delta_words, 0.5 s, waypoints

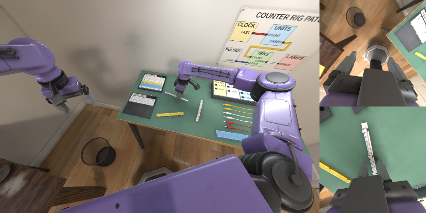R 133 569 486, 0 100 0, 47 0 88, 31. L -322 373 263, 0 100 0, 93 0 36, 94. Camera 1419, 0 82 57, 100 0 0

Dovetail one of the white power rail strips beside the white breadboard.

R left 1 down 12 near 1 L away 1 tipaway 0
